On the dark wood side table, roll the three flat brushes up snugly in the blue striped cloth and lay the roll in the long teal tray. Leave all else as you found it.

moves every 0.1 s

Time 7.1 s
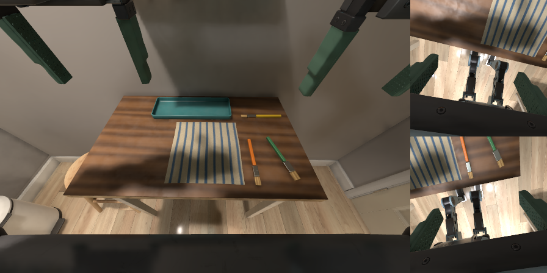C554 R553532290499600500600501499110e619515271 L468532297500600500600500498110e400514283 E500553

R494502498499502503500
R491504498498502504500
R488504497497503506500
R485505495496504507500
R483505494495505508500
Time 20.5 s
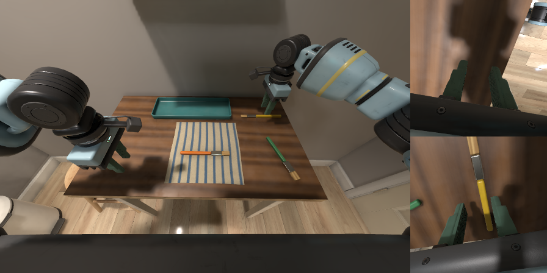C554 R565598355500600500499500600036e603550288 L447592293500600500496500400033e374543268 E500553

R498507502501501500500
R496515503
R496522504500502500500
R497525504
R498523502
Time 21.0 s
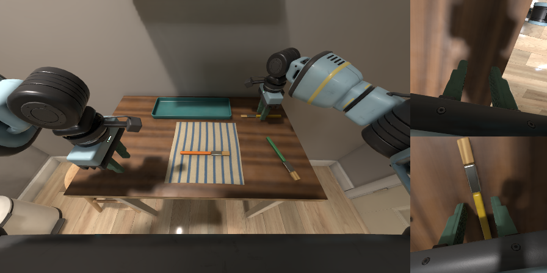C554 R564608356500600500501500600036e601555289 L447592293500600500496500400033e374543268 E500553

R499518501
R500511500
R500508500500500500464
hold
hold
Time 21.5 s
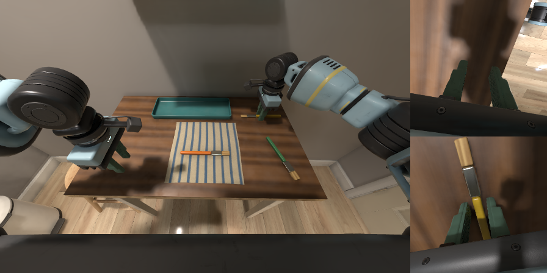C553 R564610357499600500501500600017e601556289 L447592293500600500496500400033e374543269 E500553

hold
hold
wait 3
R500499501
R499488500
R496473498e502483502
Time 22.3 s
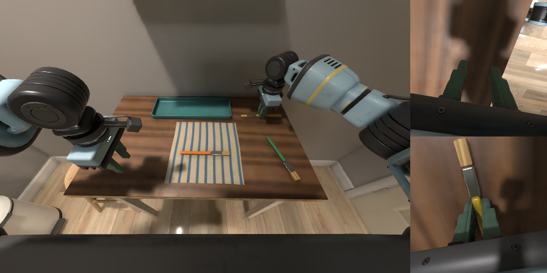C554 R563608356500600500501500600011e601555289 L447592293500600500496500400033e374543268 E500553

R491465492e504482500
R477475478e505490499
R462490465500501500500
R453499457
R449501455
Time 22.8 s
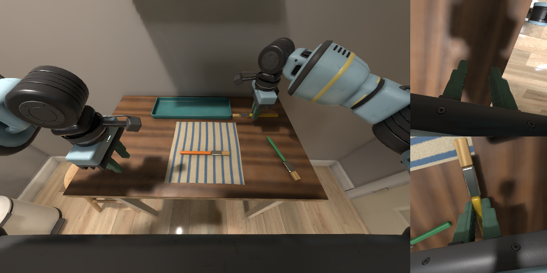C554 R551597345501600501502499600011e603551288 L447591293500600500496500400033e374543268 E500553

R448503454499501501500
R448502453
R449502453e478503508
R449502453e474502509
R449503455e467503510
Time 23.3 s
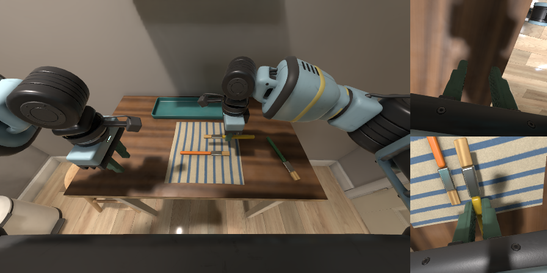C554 R523599321500600501503499600011e592554292 L447591293500600500496500400033e374543268 E500553

R452505457500501500500
R464511467
R479519480
R490522491499500501500
R497520497499500501510
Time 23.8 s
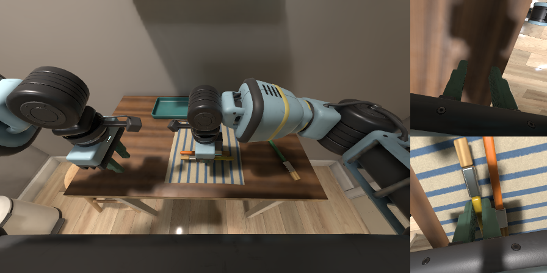C554 R504605304501600500504500600011e580559295 L448591293500600500496500400033e374543268 E500553

R500512500500500500508
hold
hold
hold
hold
R500490500
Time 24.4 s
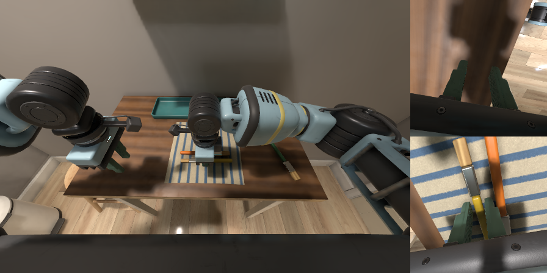C554 R504609303500600500504500600019e580561295 L447591293500600500496500400033e374543268 E500553

R503481500500502500504
R516477501500509500500
R532479502500518500507
R550486503500527501500e548493488
R563494503500534500504
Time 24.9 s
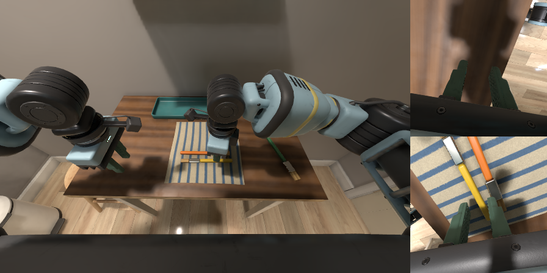C554 R517599304500600500529500596027e593557292 L447591293500600500496500400033e374543268 E500553

R569497503500538500500
R569498503500538500504
R568497503500538500500
R567498503499537500500e550493460
R564498503499535499500e543491460
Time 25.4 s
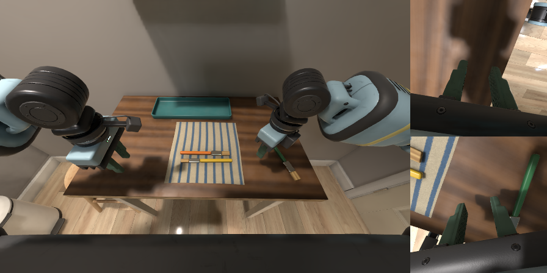C554 R554598305499600500585500553035e624555273 L447591293500600500496500400033e374543268 E500553

R555498503500530499500e535493463
R533499501500518499500
R511500500
R500500501500501500500
R499500501500500500500
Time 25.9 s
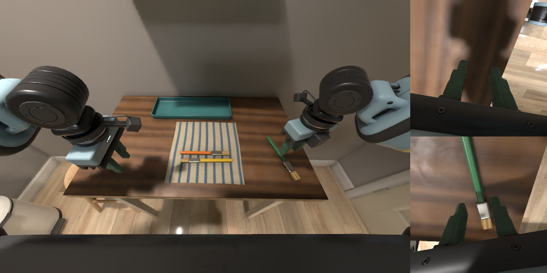C554 R569597306500600500596500526035e633553262 L447591293500600500496500400033e374543268 E500553

R500501500
R500507501500499500500
R499516502
R499522503500498500500
R500524503
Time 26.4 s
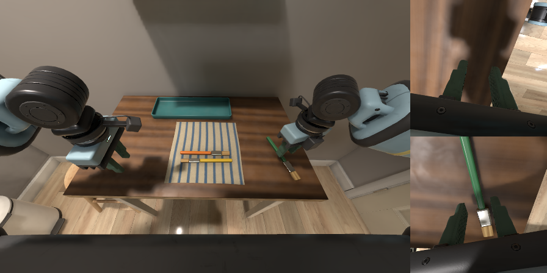C554 R569603306500600500596500528035e632556262 L447591293500600500496500400033e374543268 E500553

R500520501
R500512500
R500505500
hold
hold
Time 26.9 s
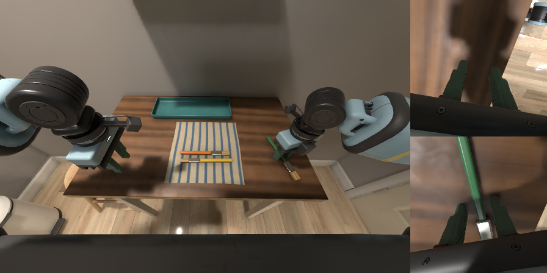C554 R569609307500600500596500528035e632558262 L447591293500600500496500400033e374543268 E500553

R500500500500500500466
hold
hold
hold
hold
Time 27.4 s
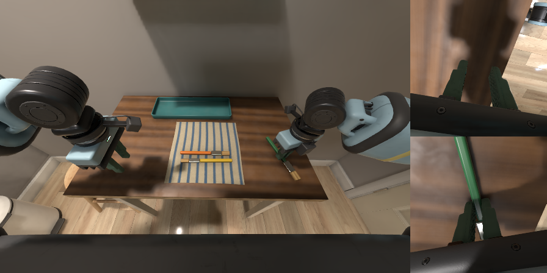C554 R569609307500600500596500528011e632558262 L447591293500600500496500400033e374543268 E500553

hold
R500490500
R499480500500499500500
R491474499500495500500
R478474497500489500500
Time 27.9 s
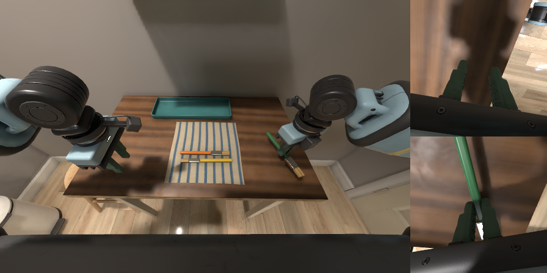C554 R566600306500600500594500533011e631556264 L447591293500600500496500400033e374543268 E500553

R459483493500478500500e478494527
R442495490499469500500e465498537
R434501489500465500500
R433502488500463500500
R433503487500463500500
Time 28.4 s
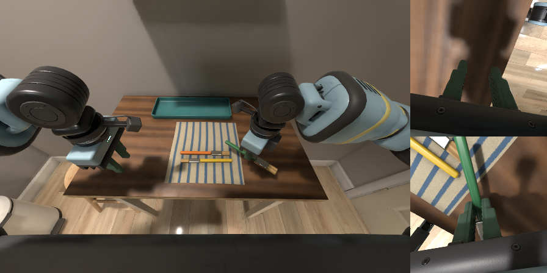C554 R534598301500600500558500582011e612556283 L447591293500600500496500400033e374543268 E500553

R433503488500464500500
R434504488500465501500
R439506489500467501500e444500518
R458513492500477500500
R477519496500487501500
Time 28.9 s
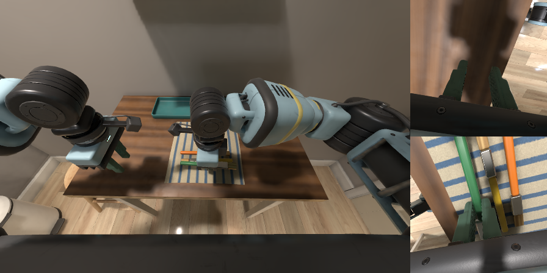C554 R506602296501600500509500600011e582558295 L448591293500600500496500400033e375543268 E500553

R491520501500495501500
R498516505
R500509508500500500500
R501503510
R501500507
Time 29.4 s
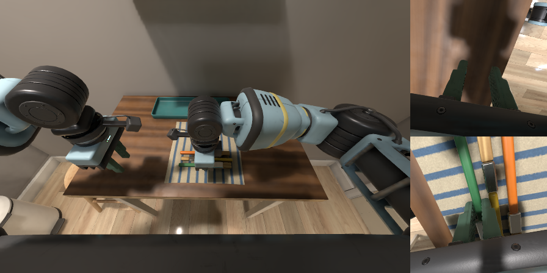C554 R503609300500600500504500600011e580561294 L447591293500600500496500400033e374543268 E500553

R500500503500500500510
R500500501500500500508
hold
hold
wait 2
R501491499 L514504498
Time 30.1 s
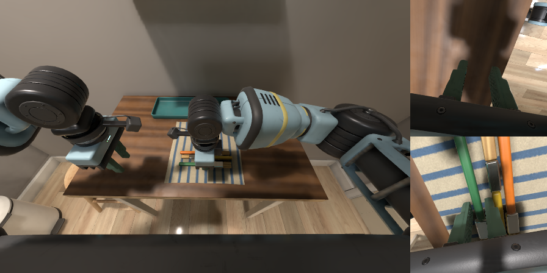C554 R503609300500600500504500600019e580561294 L447591293500600500496500400033e374543268 E500553

R504482497500500500508 L530508495500500500497
R518481488 L548513492
R532485477500500500505 L559516490e547506543
R542491471 L561516489e554506541
R544497469 L553514491
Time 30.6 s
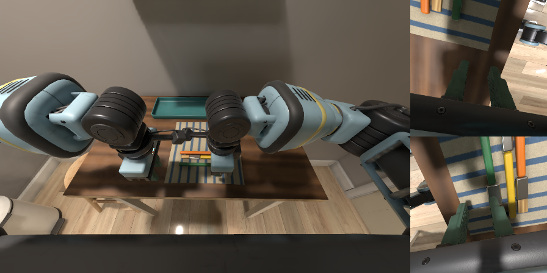C554 R515601291500600501503499600031e592558292 L472598288499600500496500400030e395546287 E500553

R531501477 L534509494
R515500488 L515504497
R504500496 L503501499
hold
hold
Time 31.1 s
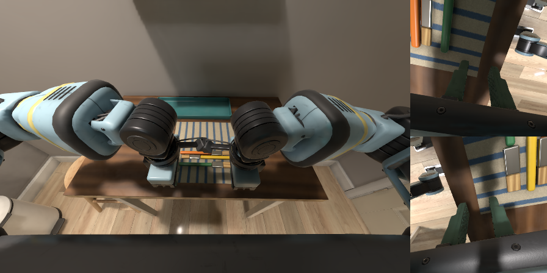C554 R524601285500600500504500600031e600559289 L482601286500600500496500400030e405548292 E500553

hold
R500506501 L500506501
R500513502 L500513503
R501518503 L500518503
R501519502 L500519502
